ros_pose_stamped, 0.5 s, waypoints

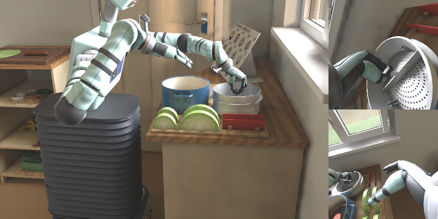R 442 -329 305, 28 77 -58, 89 -44 -15, 81, tips 13 -10 103, 18 89 104, 3 90 105. L 658 -26 98, 0 22 -98, -100 1 0, 7, tips 13 -28 104, 18 -48 106, 4 -48 105. Base. Camera 578 -1464 589, -15 92 -37, 99 15 -3
right_pose: {position: {x: 0.4421, y: -0.3294, z: 0.3051}, orientation: {x: -0.772, y: -0.439, z: -0.349, w: 0.298}}
right_gripper: {position: 0.0806}
right_thumb: {thumb_x: 0.0126, thumb_y: -0.0103, thumb_z: 0.1033}
right_index: {index_x: 0.0178, index_y: 0.0890, index_z: 0.1043}
right_middle: {middle_x: 0.0034, middle_y: 0.0896, middle_z: 0.1053}
left_pose: {position: {x: 0.6575, y: -0.0265, z: 0.0976}, orientation: {x: -0.700, y: 0.706, z: 0.077, w: 0.078}}
left_gripper: {position: 0.0071}
left_thumb: {thumb_x: 0.0127, thumb_y: -0.0284, thumb_z: 0.1040}
left_index: {index_x: 0.0176, index_y: -0.0478, index_z: 0.1056}
left_middle: {middle_x: 0.0038, middle_y: -0.0485, middle_z: 0.1053}
base: {forward: 0.0000, left: 0.0000, turn_left: 0.000}

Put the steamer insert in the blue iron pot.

right_pose: {position: {x: 0.4420, y: -0.3294, z: 0.3051}, orientation: {x: -0.772, y: -0.440, z: -0.349, w: 0.297}}
left_pose: {position: {x: 0.6568, y: -0.0264, z: 0.1159}, orientation: {x: -0.700, y: 0.706, z: 0.077, w: 0.078}}
left_gripper: {position: 0.0000}
left_thumb: {thumb_x: 0.0147, thumb_y: -0.0437, thumb_z: 0.0983}
left_index: {index_x: 0.0168, index_y: -0.0356, index_z: 0.1006}
left_middle: {middle_x: 0.0039, middle_y: -0.0438, middle_z: 0.1035}
base: {forward: 0.0001, left: -0.0001, turn_left: 0.000}
